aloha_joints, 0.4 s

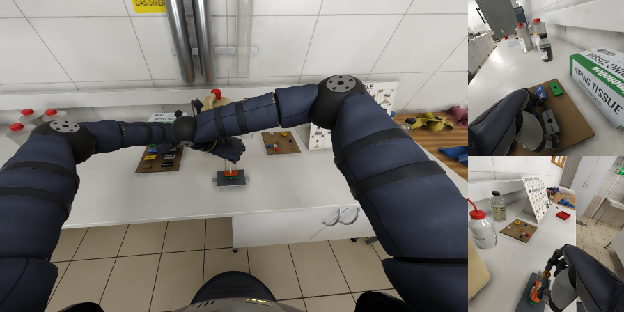R joints 103 -2 -108 89 -99 109 1, 521 0 161, 37 1 -93, 4 -100 1, 5, tips 17 32 107, 18 60 108, 7 44 65, -10 42 58, -21 41 53. L joints 91 23 -124 66 -118 77 -24, 691 297 26, 41 2 -91, 5 -100 0, 37, tips 15 -10 125, 15 -82 125, 6 -43 74, -10 -40 66, -21 -39 60. Torso joints 686. Base. Camera 130 -2 567, 68 -2 -73, -3 -100 0
[1.582, 0.409, -2.158, 1.158, -2.057, 1.340, -0.413, 0.39, 0.015, -0.010, 0.125, 0.015, -0.082, 0.125, 0.006, -0.043, 0.074, -0.010, -0.040, 0.066, -0.021, -0.039, 0.060, 1.794, -0.034, -1.878, 1.547, -1.720, 1.904, 0.016, 0.05, 0.017, 0.032, 0.107, 0.018, 0.060, 0.108, 0.007, 0.044, 0.065, -0.010, 0.042, 0.058, -0.021, 0.041, 0.053, 0.686, 0.000, 0.000, 0.000]

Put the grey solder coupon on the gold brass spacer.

[1.582, 0.410, -2.158, 1.160, -2.058, 1.340, -0.410, 0.30, 0.015, -0.015, 0.125, 0.015, -0.073, 0.125, 0.006, -0.043, 0.074, -0.010, -0.040, 0.066, -0.021, -0.039, 0.060, 1.745, -0.032, -1.874, 1.544, -1.765, 1.910, 0.025, 0.00, 0.017, 0.034, 0.105, 0.019, 0.055, 0.105, 0.007, 0.044, 0.065, -0.010, 0.041, 0.058, -0.021, 0.041, 0.053, 0.685, 0.000, 0.000, 0.000]
